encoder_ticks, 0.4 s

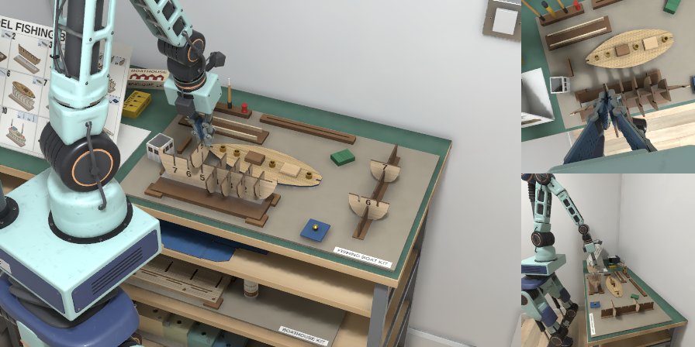R joints 18 7 24 143 2 15 -13, 383 50 954, 26 9 -96, 29 -96 0, 3. Torso joints 378. Camera -630 -931 2017, 60 49 -64, 64 -77 0
2253,2126,2323,3678,2074,2215,1895,3,378

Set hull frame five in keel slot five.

2173,2204,2246,3691,1993,2124,1970,0,378
